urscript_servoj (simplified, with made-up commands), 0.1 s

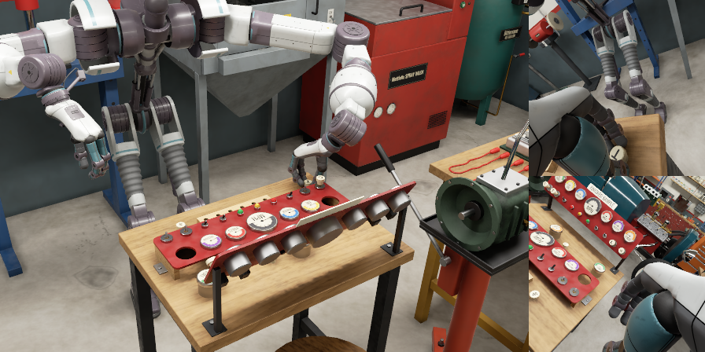R joints 115 83 -76 125 81 -65 25, 615 -354 1072, 0 0 -100, 94 34 0, 35, tips 21 30 153, 33 86 155, 9 86 154. L joints 111 59 -98 97 120 -87 -111, 597 306 846, 0 -1 -100, 82 58 0, 19, tips 21 -37 154, 34 -76 155, 9 -76 156. Torso joints 420. Base. Camera 1916 -585 1806, -75 42 -51, 47 88 3
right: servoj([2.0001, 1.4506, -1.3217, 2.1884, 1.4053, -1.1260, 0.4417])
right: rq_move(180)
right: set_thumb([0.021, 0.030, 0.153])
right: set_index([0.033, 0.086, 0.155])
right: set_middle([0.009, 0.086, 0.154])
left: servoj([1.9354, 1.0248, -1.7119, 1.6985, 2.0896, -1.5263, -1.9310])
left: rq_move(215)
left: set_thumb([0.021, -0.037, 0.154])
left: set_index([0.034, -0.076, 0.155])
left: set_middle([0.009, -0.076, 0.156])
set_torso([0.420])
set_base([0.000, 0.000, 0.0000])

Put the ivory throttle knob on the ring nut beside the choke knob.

right: set_thumb([0.021, 0.031, 0.154])
right: set_index([0.034, 0.085, 0.155])
right: set_middle([0.009, 0.086, 0.155])
left: rq_move(249)
left: set_thumb([0.023, -0.049, 0.150])
left: set_index([0.033, -0.072, 0.153])
left: set_middle([0.009, -0.072, 0.153])
